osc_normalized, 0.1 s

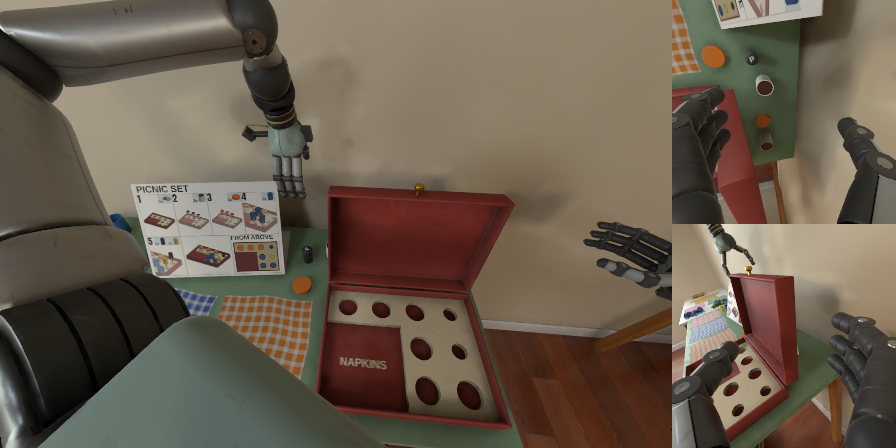R 648 -253 309, 8 99 -9, 98 -10 -16, 90, tips 0 -55 145, 23 53 147, 0 53 147, -23 53 147. L 510 386 342, 24 3 -97, 91 35 23, 110, tips 0 64 145, 23 -63 147, 0 -63 147, -23 -63 147. Base. Head 32 46. Camera 124 42 682, 59 37 -72, 52 -85 0

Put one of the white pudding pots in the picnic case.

[0.022, 0.102, -0.012, 0.006, 0.005, 0.032, -0.43, 0.000, 0.000, 0.000, 0.000, 0.000, 0.000, 0.000, 0.000, 0.000, 0.000, 0.000, 0.000, 0.000, 0.000, 0.000, 0.000, 0.000, 0.000, -0.75, 0.000, 0.000, 0.000, 0.000, 0.000, 0.000, 0.000, 0.000, 0.000, 0.000, 0.000, 0.000, 0.000, 0.000, 0.000, 0.000, 0.000]
